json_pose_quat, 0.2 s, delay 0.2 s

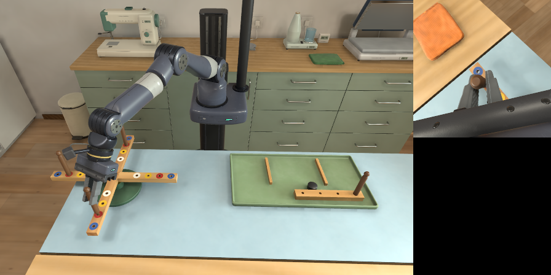R 775 -326 152, 52 -24 -82, -41 -91 0, 15. Base. Camera 1226 27 766, -77 -4 -64, -4 100 -1
{"arm": {"position": [0.775, -0.326, 0.152], "rotation": [0.064, 0.933, -0.202, 0.292], "gripper": 0.015}, "base": [0.000, 0.000, 0.000]}

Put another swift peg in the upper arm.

{"arm": {"position": [0.774, -0.326, 0.140], "gripper": 0.000}}
